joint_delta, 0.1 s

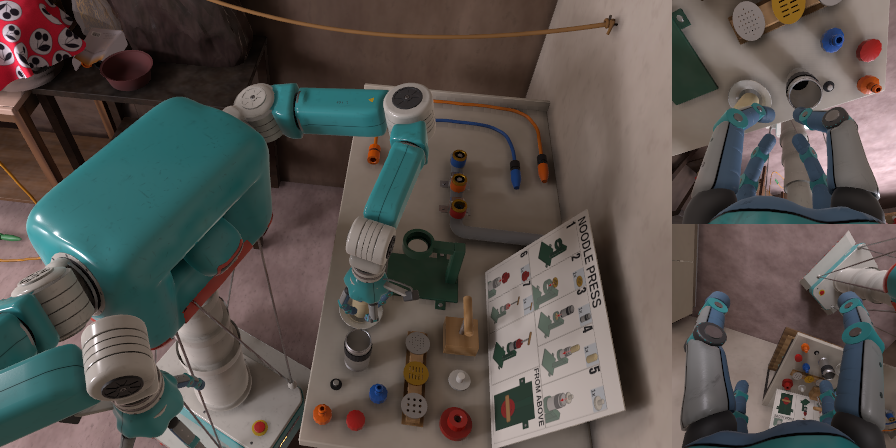R joints 127 92 -90 118 -54 102 142, 328 -329 375, 0 0 -100, 0 100 0, 126, tips 0 -73 123, 72 0 123, 0 72 123, -72 0 123. L joints 98 42 -82 105 -80 81 40, 415 85 172, 0 -1 -100, 74 -67 1, 30, tips 0 22 123, 22 0 123, 0 -22 123, -22 0 123. Torso joints 402. Base. Camera 659 -439 1147, -32 54 -78, 85 52 1

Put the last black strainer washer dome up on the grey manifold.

R500500500500500500499500m500500500 L511398504422495505465499t500500500i500500500m500500500r500500500
